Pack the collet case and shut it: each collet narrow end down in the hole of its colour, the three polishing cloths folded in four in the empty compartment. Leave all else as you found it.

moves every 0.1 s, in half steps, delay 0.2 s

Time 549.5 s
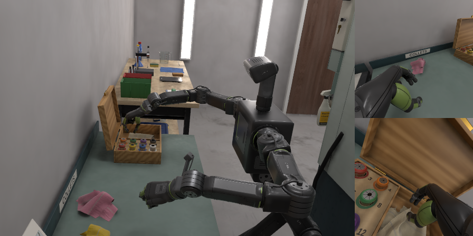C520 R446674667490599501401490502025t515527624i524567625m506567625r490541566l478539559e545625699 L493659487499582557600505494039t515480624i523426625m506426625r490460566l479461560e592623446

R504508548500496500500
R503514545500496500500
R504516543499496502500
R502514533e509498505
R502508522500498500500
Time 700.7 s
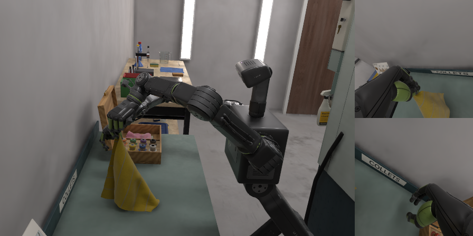C520 R437657571500600500400500501026t515526624i524567625m506567625r490540566l478539559e505606636 L451620525493600497570507571000t515455624i524451625m506454625r490457556l478458551e526571488

hold
hold
hold
hold
hold
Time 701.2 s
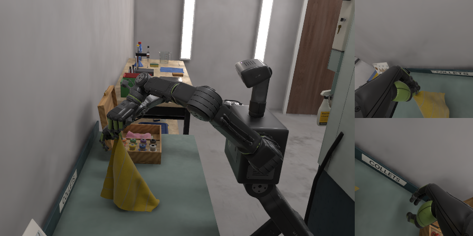C520 R437657571500600500400500501026t515526624i524567625m506567625r490540566l478539559e505606636 L450620525493600497570507571000t515455624i524451625m506454625r490457556l478458551e526571488

hold
hold
hold
hold
hold
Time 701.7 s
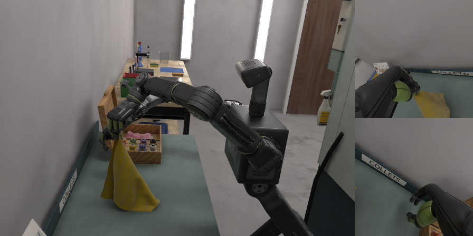C520 R437657571500600500400500501026t515526624i524567625m506567625r490540566l478539559e505606636 L450620525493600497570507571000t515455624i524451625m506454625r490457556l478458551e526571488

hold
hold
R503498499t500497500i500503500m500503500 L504502497
R502500496500498500500 L504508493
R502504492 L504514488
R503504490500498500500 L505516487
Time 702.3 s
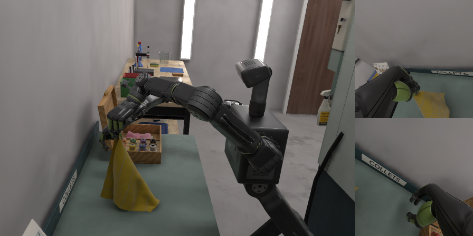C520 R437657571500600500400500501027t515526624i524568625m506568625r490540566l478539559e505606636 L451620524493600497570507571000t515455624i524451625m506454625r490457556l478458551e526571488

R501506489500498500500 L504518484502500501500
R502506488500496500500 L505518482
R502506483 L505520478
R502506480500496500500 L506522472502500501500
R503510474 L507526463504500502500
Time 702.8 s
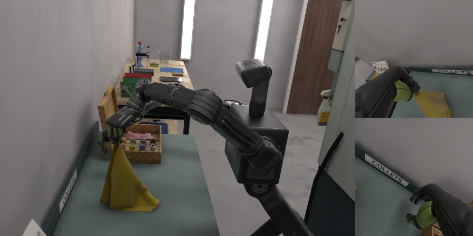C520 R437659568500600500400500498032t515523624i524570625m506570625r490540566l478539559e504607634 L451626520492600498570507571000t515455624i524451625m506454625r490457556l478458551e527573483

R503510470500496500500 L508528456504500505500
R503510465502496501500 L508530452504500505500
R502512462502496501500 L509530450504500505500
R502514462500496500500 L509528450503500504500
R500514462500496500500 L509528450503500504500
